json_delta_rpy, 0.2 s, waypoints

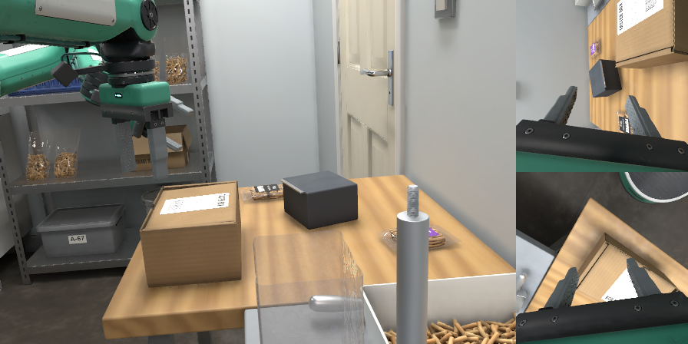R 551 -110 973, 0 0 -100, -70 72 0, 70. L 573 181 974, 80 -40 -45, -40 19 -89, 70. Base. Camera 700 -820 1146, 2 96 -26, 100 -4 -7

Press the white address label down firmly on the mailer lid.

{"right": {"position": {"x": -4.9, "y": -27.3, "z": 11.3}, "rotation": {"roll": -0.4, "pitch": 0.2, "yaw": 0.1}}, "left": {"position": {"x": -0.3, "y": -0.2, "z": -0.1}, "rotation": {"roll": 0.1, "pitch": -0.1, "yaw": 0.0}}, "base": {"forward": 0.1, "left": 0.1, "turn_left": 0.0}}
